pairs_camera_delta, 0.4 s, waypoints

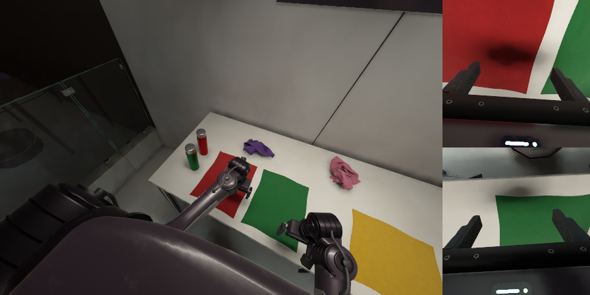R 276 347 573, 0 64 77, -91 -32 27, 110. L 68 210 731, 0 64 77, 91 32 -27, 110. Base. Head 25 50. Camera 1652, 0 -64 -77

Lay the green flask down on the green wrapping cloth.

R: position x=+0 y=+0 z=+0 rotation rx=+0.1 ry=+0.0 rz=+0.0 | L: position x=+0 y=+0 z=+0 rotation rx=+0.1 ry=+0.0 rz=+0.0 | base forward=+16 left=+54 turn_left=-1.8
